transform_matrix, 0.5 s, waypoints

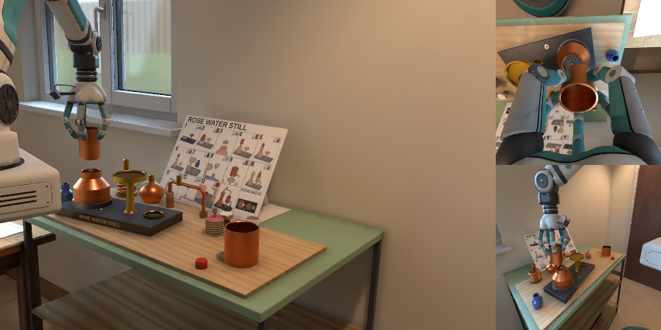R 425 432 245, 0 1 -100, 67 74 1, 53, tips 0 -34 146, 33 -11 146, 20 28 146, -20 28 146, -33 -11 146. Base. Camera -105 -936 492, 62 75 -23, 78 -63 3
matrix: -0.742 0.670 0.000 0.425 0.670 0.742 0.009 0.432 0.005 0.007 -1.000 0.245; gripper: 0.053; thumb: 0.000 -0.034 0.146; index: 0.033 -0.011 0.146; middle: 0.020 0.028 0.146; ring: -0.020 0.028 0.146; little: -0.033 -0.011 0.146
base: 0.000 0.000 0.000

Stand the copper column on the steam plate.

matrix: -0.742 0.670 0.001 0.419 0.670 0.742 -0.003 0.416 -0.003 -0.001 -1.000 0.224; gripper: 0.038; thumb: 0.000 -0.022 0.141; index: 0.015 -0.004 0.138; middle: 0.009 0.012 0.139; ring: -0.009 0.013 0.139; little: -0.015 -0.005 0.139
